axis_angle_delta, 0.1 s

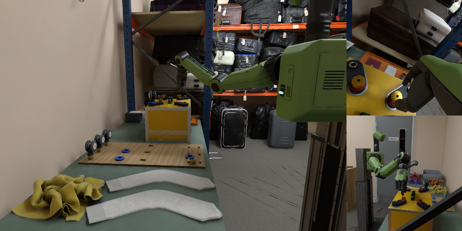R 459 -712 271, 10 -2 -99, -18 -98 0, 20, tips 15 22 125, 15 71 126, 7 43 74, -10 40 66. Base. Camera 491 698 391, 1 -98 -20, -100 0 0

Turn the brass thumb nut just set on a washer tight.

position: 0.1 0.1 0.0; rotation: -0.05 0.44 0.89 1.1; gripper: 1.9; thumb: 0.0 0.1 0.0; index: -0.1 -0.1 0.0; middle: 0.0 0.0 0.0; ring: 0.0 0.0 0.0
base: 0.0 0.0 0.0
